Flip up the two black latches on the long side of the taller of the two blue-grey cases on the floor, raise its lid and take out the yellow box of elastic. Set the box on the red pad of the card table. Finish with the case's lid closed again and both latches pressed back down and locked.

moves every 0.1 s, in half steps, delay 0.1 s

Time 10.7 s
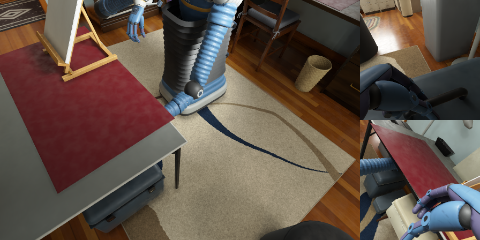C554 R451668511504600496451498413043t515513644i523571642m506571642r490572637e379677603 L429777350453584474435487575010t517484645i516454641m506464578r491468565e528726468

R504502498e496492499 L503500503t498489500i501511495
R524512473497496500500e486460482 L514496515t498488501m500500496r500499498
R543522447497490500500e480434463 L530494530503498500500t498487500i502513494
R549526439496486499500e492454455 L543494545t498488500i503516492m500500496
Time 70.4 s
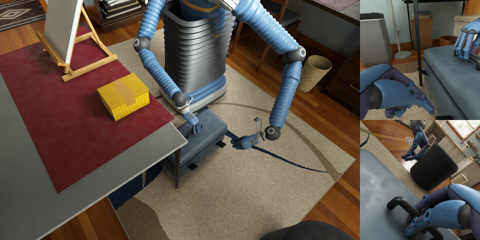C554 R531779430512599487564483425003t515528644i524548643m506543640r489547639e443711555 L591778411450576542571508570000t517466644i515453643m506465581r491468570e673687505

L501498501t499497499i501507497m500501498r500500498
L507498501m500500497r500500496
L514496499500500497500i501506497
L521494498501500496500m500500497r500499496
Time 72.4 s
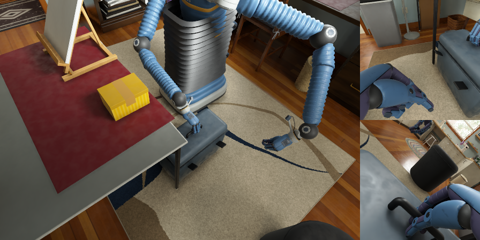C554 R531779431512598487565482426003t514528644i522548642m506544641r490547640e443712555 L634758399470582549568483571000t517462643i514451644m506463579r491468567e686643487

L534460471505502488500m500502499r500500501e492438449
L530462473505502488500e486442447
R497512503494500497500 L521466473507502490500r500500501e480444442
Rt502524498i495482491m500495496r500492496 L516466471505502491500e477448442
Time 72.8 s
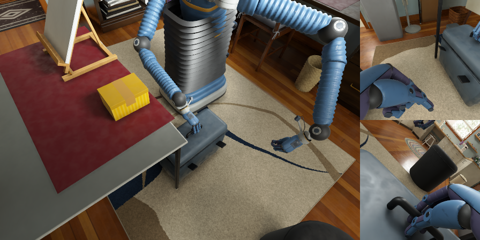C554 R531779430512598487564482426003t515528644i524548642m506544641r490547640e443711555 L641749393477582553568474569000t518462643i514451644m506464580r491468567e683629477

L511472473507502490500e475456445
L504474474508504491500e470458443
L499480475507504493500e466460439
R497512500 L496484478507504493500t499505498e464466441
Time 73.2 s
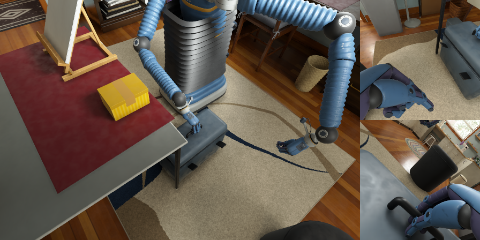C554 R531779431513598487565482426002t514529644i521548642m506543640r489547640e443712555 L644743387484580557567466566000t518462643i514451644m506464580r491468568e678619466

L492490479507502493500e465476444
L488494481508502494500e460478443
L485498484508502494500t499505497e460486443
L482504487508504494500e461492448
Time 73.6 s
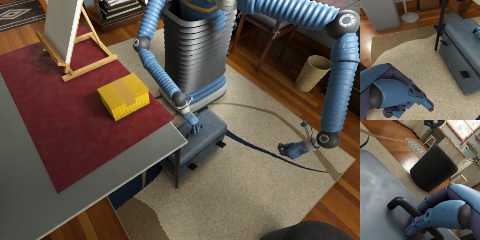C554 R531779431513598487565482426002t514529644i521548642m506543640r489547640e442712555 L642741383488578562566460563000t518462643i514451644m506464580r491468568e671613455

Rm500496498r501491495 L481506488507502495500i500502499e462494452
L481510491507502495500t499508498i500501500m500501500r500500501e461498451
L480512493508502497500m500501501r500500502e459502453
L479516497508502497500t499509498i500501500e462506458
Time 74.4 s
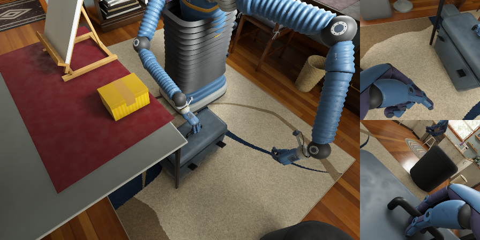C554 R531779431513598487565482426002t514529644i521548642m506543640r489547640e442712555 L634746380495570571565449556000t519460643i514449645m507465581r491468570e658612440

L486518504504500498500
L486516504504500498500
L488516505504500498500
L492514506504500498500
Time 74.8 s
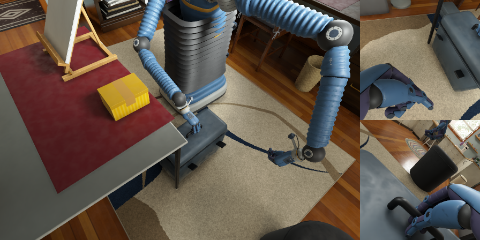C554 R531779431513598487565482426002t514529644i521548642m506543640r489547640e442712555 L631750381495568574565446554000t519460643i514449645m507465581r491469570e654614437

L493512505504500498500
L493510505e481510483
L496506504t498509498
L499502504
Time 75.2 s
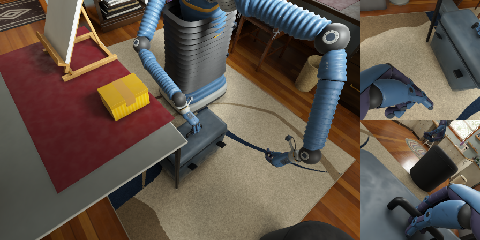C554 R531779431513598487565482426002t514529644i521548642m506543640r489547640e442712555 L629752382496566575564444552000t519460643i514449645m507465581r491469570e652615434

L499500501500500500500t498508498
hold
hold
hold
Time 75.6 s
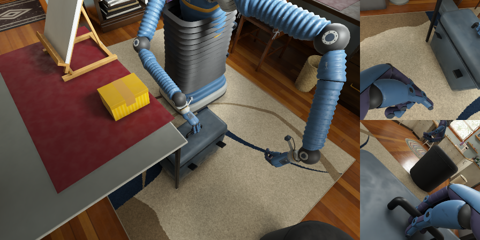C554 R531779430513598487565482426002t514529644i522548642m506543640r489547640e442712555 L629753382496566575564444552000t518460643i514449645m507465581r491469570e652615434

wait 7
Lt498508498
hold
hold
Rt502524498i498483491
hold
hold
hold
Ri498484492r501490495
hold
hold
Rt500524498i496485493m499497498
hold
hold
hold
hold
hold
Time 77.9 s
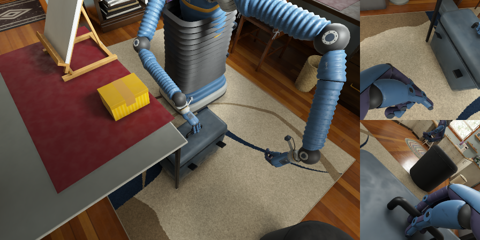C554 R531779430513598487564482426003t514529644i523549643m505543641r490547640e442712555 L629753382496566575564444552000t518459643i514448645m507465581r491469570e652615434

hold
Rt501524498m500498499r501490494
hold
Lt498507498
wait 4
L497500500
L493502499500502500500
L487502496
L480502493499502501500
L474502490497502503500
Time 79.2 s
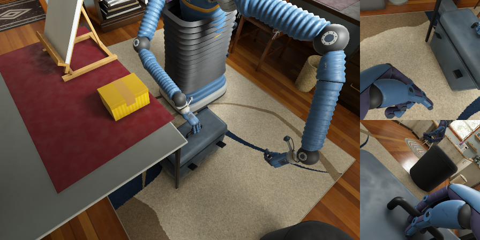C554 R531779430513598487564482426003t514529644i523549643m505543641r490547640e442712555 L627753381497566575565444551000t518459643i514448645m507465581r491469570e651616434

L468504490497504503500
Re506506505 L461506489e476512481
L457508488497504503500e473516479
L454510488497504503500e476520481
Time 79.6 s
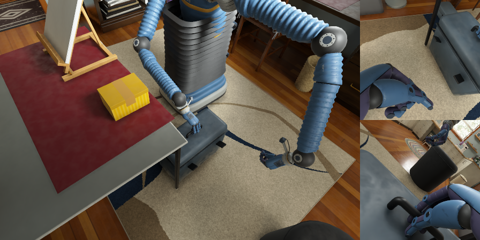C554 R531779430513598487564482426003t514529644i523549643m505543641r490547640e443712555 L620754378497567575567446551000t518459643i514448645m507465581r491469570e648618431

L447510487497504503500e478520480
L441512487499504504500e475520480
L439514490497504506500e475524483
L434518492497506506500e475530480
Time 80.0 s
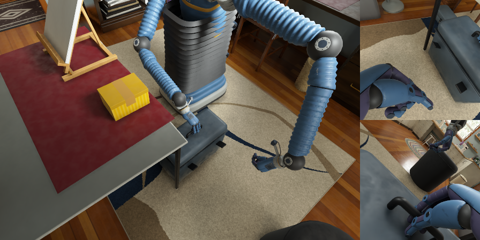C554 R531779430513598487564481426003t514528644i523549643m505543641r490547640e443712555 L609756375498568574570449549000t518459643i514448645m507465581r491469570e643621428

L432516492497504506500
L430520496497504506500
L426522498498504509500
L426524501498502509500
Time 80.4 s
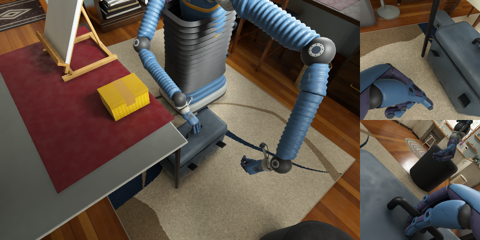C554 R531779430513598487564481426003t514529644i523549643m505543641r490547640e443712555 L594760374497569573574453547000t518459643i514448645m507465581r491469570e639627425

L425526505498502509500e480542493
L427526507498502509500e484546497
L420532511499500510500e483554498
L410536513499500513500e480562498
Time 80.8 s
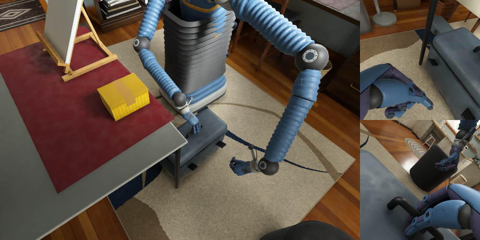C554 R531779430513598487564482426002t514529644i523549643m506543641r490547640e443712555 L580765374495569572577457547000t518459643i514448645m507465581r491469570e635634423

L423536517501498511500e483564498
L436526515501496511500e490552505
L443524516501496511500e493552507
L447524514499494513500e496552510
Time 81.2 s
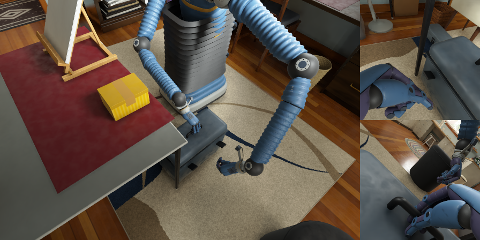C554 R531779430513598487564482426003t514529644i523549643m505543641r490547640e443712555 L563772377488568572580464548000t518459643i514448645m507465581r491469570e633645424

L453526517499494510500e498554511
L458524516499492510500e501552514
L465522514499492510500e505552521
L475520513501490511500e508552524
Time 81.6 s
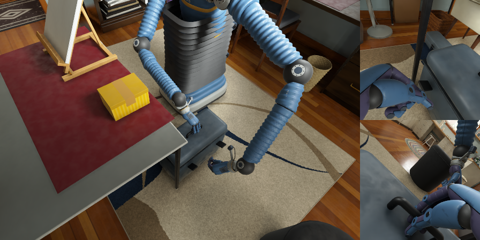C554 R531779430513598487564481426003t514529644i523549643m505543641r490547640e443712555 L553777380479567571580470552000t518459643i514448645m507465581r491469570e634654427

L479518511502490510500e508548524
L486518509500488508500e511546526
L492516506499488507500e514542529
L500514506499488507500e516540530
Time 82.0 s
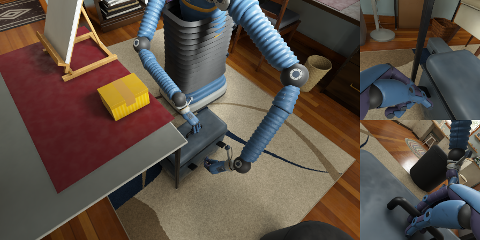C554 R531779430513598487564482426002t514529644i523549643m506543641r490547640e443712555 L549781382469565570578475558000t518459643i514448645m507465581r491469570e637663433

L504512504499488507500e519538530
L509510502500486506500e520534532
L514508499500486506500e519532530
Ri496484492 L518506498499488504500e517526529
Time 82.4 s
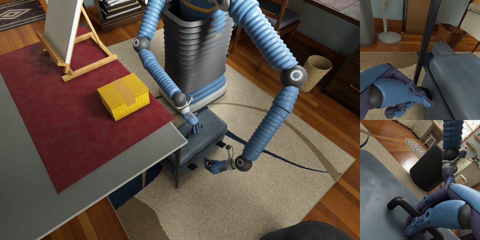C554 R531779430513598487564481426002t514529644i523549643m505543641r490547640e443712555 L549783382460563566573478565000t518459643i514448645m507465581r491469570e642669439

L523506499499488504500e519526530
L524504497499488504500e519524530
Ri497483491 L525504496497488503500e519522530
L525502496499490501500e515516525
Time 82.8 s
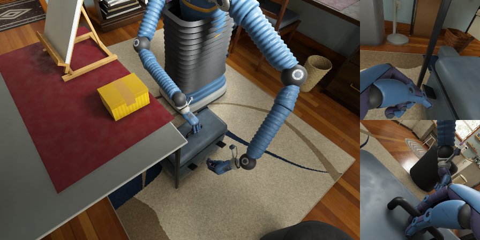C554 R531779431513598487565481426002t514529644i522549643m505543641r490547640e443712555 L554784380452562562568481571000t518459643i514448645m507465581r491469570e646673445

L525502496499490501500e512514522
L524500497499492501500e512512519
L523500499499494501500e511512518
L518500498499494501500
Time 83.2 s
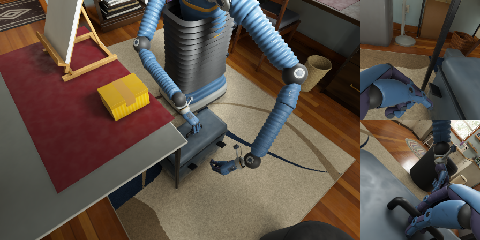C554 R531779431513598487565481426002t514529644i522549642m505543641r490547640e443712555 L559784379448563558563482576000t518459643i514448645m507465581r491469570e650675450

L515500498499494501500
L513500498
L510500498500498500500
L506500500500498500500
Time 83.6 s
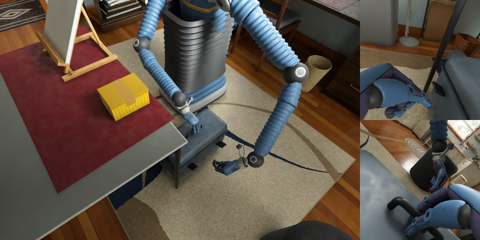C554 R531779430513598487565481426002t514529644i522549642m505543641r490547640e443712555 L562784378446563556561483578000t518459643i514448645m507465581r491469570e651675451

L501500501
hold
hold
hold
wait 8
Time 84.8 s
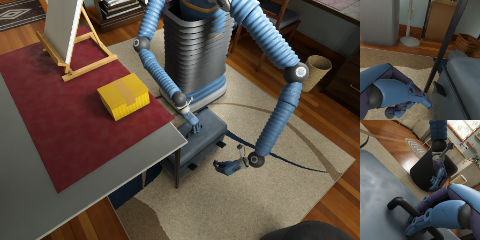C554 R531779430513598487565481426002t514529644i522549642m505543641r490547640e443712555 L562785378445562556560483578000t518459643i514448645m507465581r491469570e651675452

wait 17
L496504499501498501500e493516505
R499514501 L473526489510492501500e468554509
R499516501 L447550479518486500500e438592509
R497518500 L431562472523484499500e416594497
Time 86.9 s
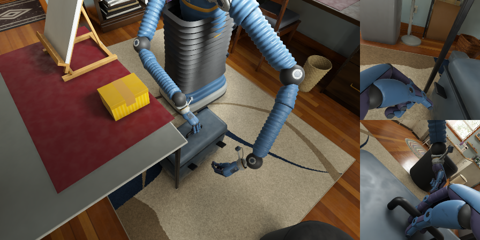C554 R531779430513598486565481426002t514529644i522548642m505543641r490547639e443712555 L556789376442558557556478580000t518459643i514448645m507465581r491469570e645685453

R496522502 L428566473523482499500e409578485
Rt503524499i497482491m500495497r500492496 L431562475521482500500e410562481
R499526501 L436560485520484499500
R499528501 L446546503513490498500
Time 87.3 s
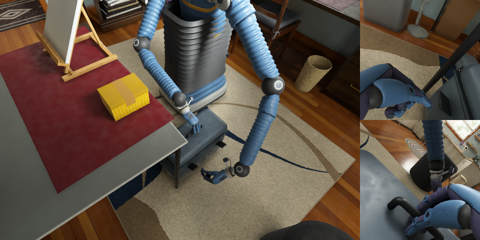C554 R531779430513598487565482426002t514528644i522548642m506543640r489547640e443712555 L541803371435548559546464581000t518459643i514448645m507465581r491469570e627699450

R497530503 L457528521506494500500
R497532503 L466504531
R497534503 L473480532
R497536503 L475468531
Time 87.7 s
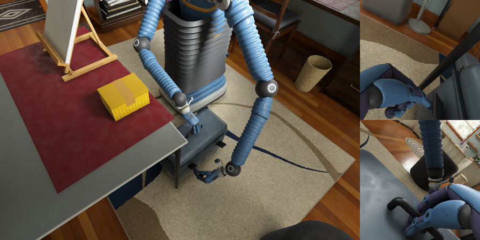C554 R531779430512598487565482426002t514528645i522548642m506543640r489547640e443712555 L533804376433546558544462581000t518459643i514448645m507465581r491469570e627701452

R496538502 L475470531
L477480528
L483490522e511488497
L483498519
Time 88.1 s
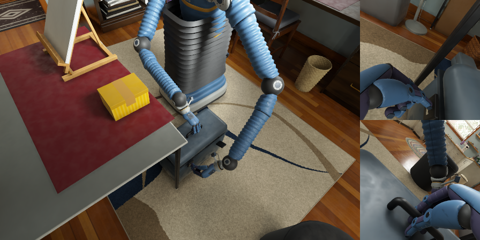C554 R531779430512598487565483426002t514528645i522548642m506542640r489546639e443712554 L529800381433547558543462582000t515456642i513446645m507465581r491469570e632697452

L479500524
R497540503 L483502522
L487504518i500504499
L514502505496504504500
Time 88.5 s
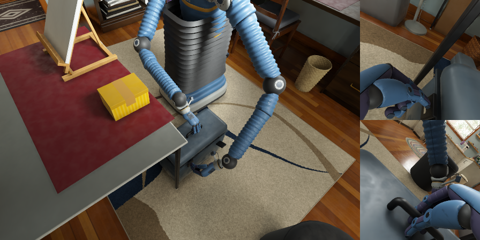C554 R531779430512598487565482426002t514528645i522547642m506542640r489546639e443712555 L529799382433547558543462582000t515455642i513444646m507465581r491469570e633696452

L549500493491508510500
L579502490485510513500
L591504498484512515500
R494540503 L594512518482514516500e518520540
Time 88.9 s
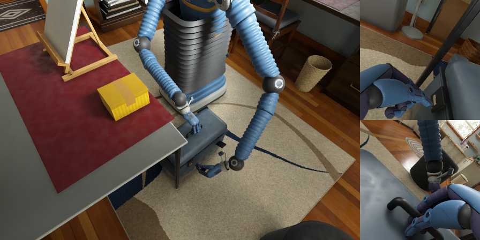C554 R531779430512598487565483426002t514528645i522548642m506542640r489546640e443712555 L542799381433547558552474581000t518458642i513447646m507466581r491469570e635701459

L598516535481514518500e522520544
L599520546480514519500e517532556
L597520547480514519500e507540561
L599522549480516519500
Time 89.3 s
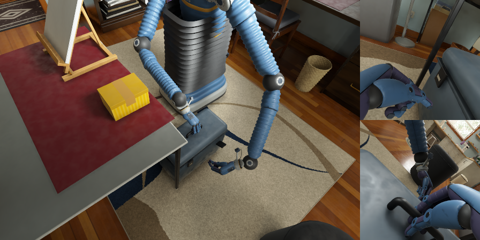C554 R531779430512598487565482426002t514528645i522548642m506542640r489546640e443712554 L564803390433547558563494578000t518458642i513447645m507466581r491469570e639707470

L597522550480516517500
L587518559486510512500
L574512570e539494546
R497540503 L556512572e541492550
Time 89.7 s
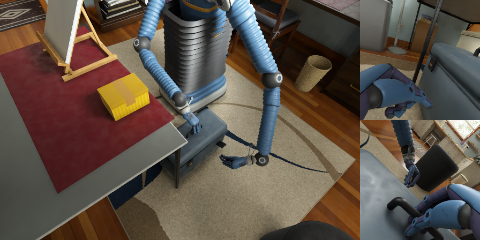C554 R531779430512598487565482426002t514528645i522548642m506542640r489546640e443712554 L583807402433547558568507573000t518458642i513447645m507466581r491469570e644709480

L537510566e527506560
L511510559t498508498e518514557
L487504547m499500500
L475484537
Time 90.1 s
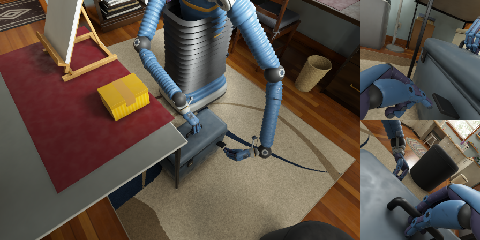C554 R531779430512598487565483426002t514528645i522548642m506542640r489546640e443712554 L586808415433547558568507573000t517457642i513447646m506466581r491469570e649710492

R494540503 L475466531
L476462530
L476468530
R497540503 L477480525t499509498
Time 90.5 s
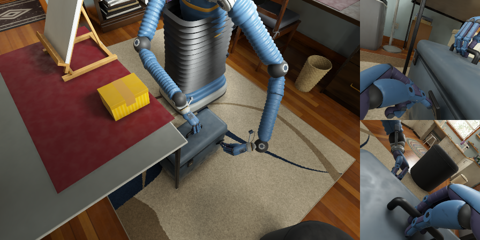C554 R531779430512598487565482426002t514528645i522548642m506542640r489546640e443712554 L581801421433547558568507573000t517457642i513447646m506465581r491469570e656707499

L480490522i501502499e512492514
L483498519t499508499i501504499e508494510
L481500524t498507499i501504498
L483502522i501505498
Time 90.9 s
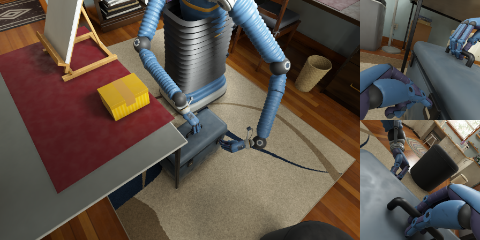C554 R531779430512598487565483426002t514527645i522547642m506542640r489546639e443712554 L578799424433548557567506574000t517458642i514447645m506465582r491469570e659705501

L485500519t498506500i501506498
L500490500500502500500m500500499
R497538500 L516476482497504497500
R497528500 L527464473491504492500t499499499i502510496
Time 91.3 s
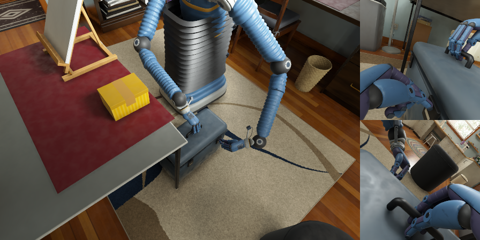C554 R531779431512598487565483426002t514527645i522547642m506542640r489546640e443712555 L580796422435550557568507573000t517460643i514449644m506466581r491469570e660703501

R497516500 L527458476487502488500t499495499i502512495m500500497r500499498e536454490
R496504502 L519456491482502484500t499496500i502511496m500500496e545444501
R496492502 L514452496478502480500t498498499i501510496r500499498e550438507
R495482506491502495500r501491495 L510450501476502479500t499496500i502510496r500500499e549434512
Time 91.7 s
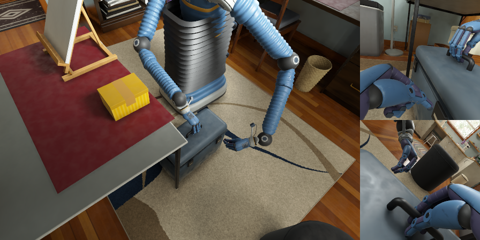C554 R531779431512599488565483426001t514529645i522548643m506543641r489547640e443712555 L584788419442563551570507571000t517461643i514451644m506466579r491468568e669692501

R491472510491504495500 L507452504478502480500t499493499i502512495m501500497r500500498
R488468513493506496500 L504466504485502487500t499495499i502510496m500500496r500500497
R491472516493506496500 Lr500499496
R492482517494506497500 Lt498500500i500506498m500500496r500499496
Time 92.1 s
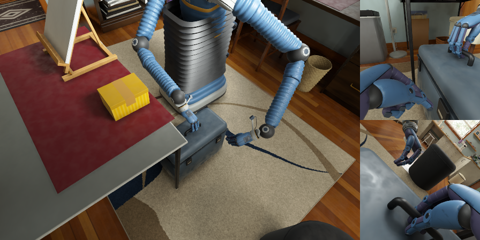C554 R528775434513598486562481424000t515532646i522548642m506543641r489546640e440713559 L585782419449574544572508569000t517461643i515451644m506466578r491467564e676682503

R490482518 Lt498502499i500503498m500500496r500500499
R493492510496502499500 Lt498503499i500503499m500500499r500501503
R500500503 Lt499502499m500500501r500501505
R501502501
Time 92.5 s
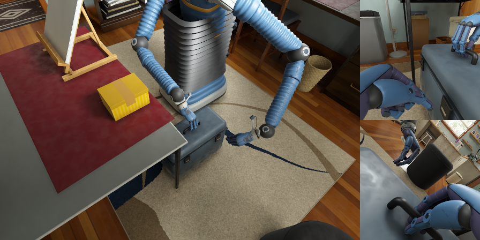C554 R527776435513598486561481423000t515531646i522548642m506543641r489546640e439715562 L586782419449574544572508569000t517461643i514450644m506466578r491468566e676683503

R499496499 Lm500500501r500500503
Lt498503499m499500501
hold
Lr500500501
Lt498504499i501503499
Lm499500501
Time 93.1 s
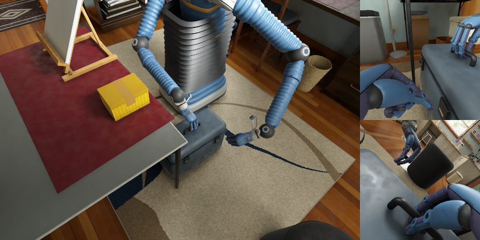C554 R527777435512598485561481423000t515531646i522548643m506542641r489546640e439715561 L586782419449574545572508569000t517461643i515449645m505466580r491468570e676683503

hold
Li501504499
hold
Li501504498
Li501503498
hold
Lt499502499i501505498m499500500
Li501506498m499500499r500500499
Lm499500498r500500498
Lm500500497
Lt498502498i500505498m500500498
hold
Lt498503498i500504498m499500499
Lt498505499i500503499m499500500
Lt498505498r500500501
Lm499500501
Li501504499
Lt499507498i501503499
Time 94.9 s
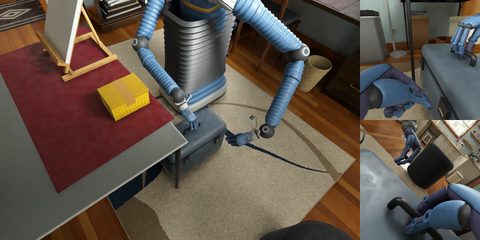C554 R527777435512598485561481423000t515531646i522548643m506543641r489546640e439715561 L586782419449574545572508569000t518459643i517448645m503466580r491468570e676683503

Lm499501501r500500501
hold
Lm499500501
Li501504498m499500500
hold
Lt498507498m498500500
Lt498506498i501505498m498500499
Lr500500499
R501490499 Lm499500498
R508492491 Lr500500498
R513492485e516494482 Lt498506497i501506498m499501498
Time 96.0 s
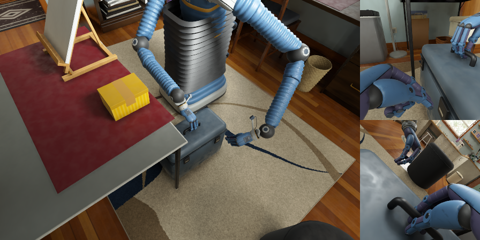C554 R528777434512598486561481423000t515531646i522548643m506543641r489546640e440715560 L586782419449574545572508569000t519459643i519448645m501465579r491468569e676683503

R515492484t502522497r501492496e517494481
R511492488e512498487 Lt497507497i500505498
R505490494e505502494 Lt497510497i499505498
Re503502500 Lm499500500
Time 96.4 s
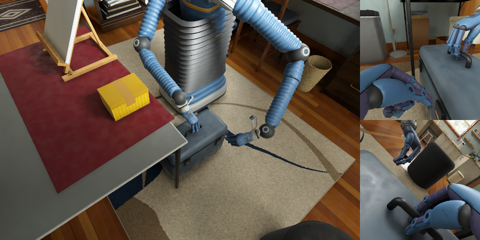C554 R530778431512598486561482423000t515531646i522548643m506543641r489546640e443714557 L586782419449574545572508569000t519457642i521447645m501466578r491468568e676683503

Lr500501501
Li500505498
hold
Lt497510497
Lm500500499r499500500
Lt497510497
Lt497510497r499500499
Lm500500499r500500499
Li499506499
hold
Li499505499
Lt497512498i499504499m500500501r501500501
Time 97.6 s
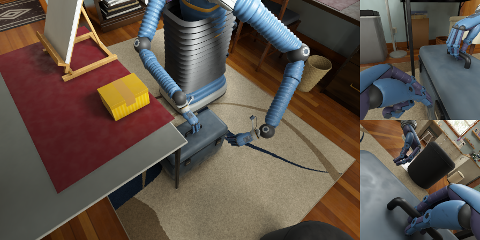C554 R530778431512598486561482423000t515530646i522548643m506543641r489546640e443714557 L586782419449574545572508569000t518457642i520446646m501466580r490469570e676683503

Lt497513498i499503499
Lm500500502r501501502
hold
Lm500500502
Lr500500501
hold
hold
Lm499500500
hold
Li500504499
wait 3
Lm499499501
Li500504499
hold
Lm499500500
R501500501t501511499i498491496m500498498r501496498 L509498508500492497500t497516499i501500499m497500500r499500500
Rt500499500i500499500m500499500r500499500 L525498523498480493500t496536502i499481502
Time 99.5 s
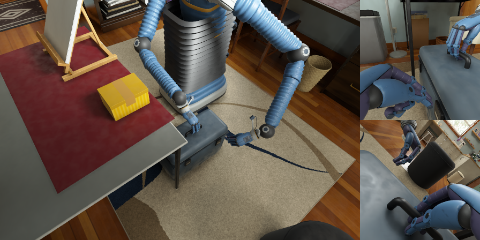C554 R530778431512598486561482423000t515530646i522548643m506543641r489546640e443714557 L586782419449574543570507571000t518459643i521447646m500466580r490468571e676682504

R499498504i500501500m500501500r500501500 L537498536499470489500t497558498i499456500
Rt500499500 L539496538499466489500t498556495i500454499e534456558
R499498504t501500500i500500499m500501499r500501499 L540496536499466489500t500533495
R497496503 L540498536499466489500t500511498i499487497m499500500
